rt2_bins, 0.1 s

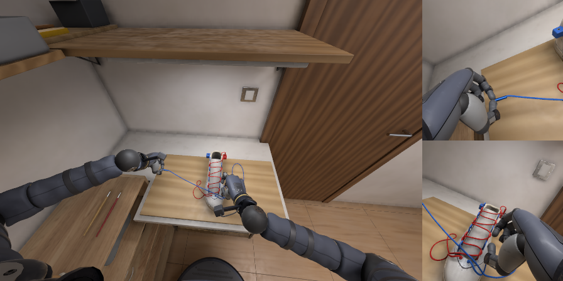R 434 -17 988, 35 37 -86, 92 4 39, 5, tips 17 32 107, 18 61 108, 6 43 74, -10 40 66, -21 39 60. L 486 266 997, -5 -17 -98, -98 -16 7, 0, tips 18 -37 106, 19 -52 108, 6 -45 63, -10 -43 57, -22 -42 51. Base. Camera 132 6 1560, 71 6 -70, 8 -100 0

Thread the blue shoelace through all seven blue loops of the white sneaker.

0 128 127 127 132 131 128 242 128 128 128 128 128 128 128 128 128 128 128 128 128 128 128 133 145 132 130 129 127 255 128 128 128 128 128 128 128 128 128 128 128 128 128 128 128 128 128 128
